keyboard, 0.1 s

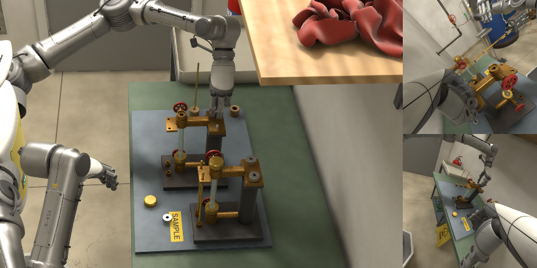R -219 1175 1027, 0 100 0, 70 0 71, 104, tips 9 -10 133, 25 112 135, 7 113 135, -11 113 131. L 104 1217 1410, 0 100 0, -2 0 100, 27, tips 15 -28 134, 25 -72 136, 7 -71 136, -11 -47 60. Base. Camera 1472, 3 68 73, 100 -5 0

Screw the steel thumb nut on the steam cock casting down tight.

L> z6 ring 0 0 1
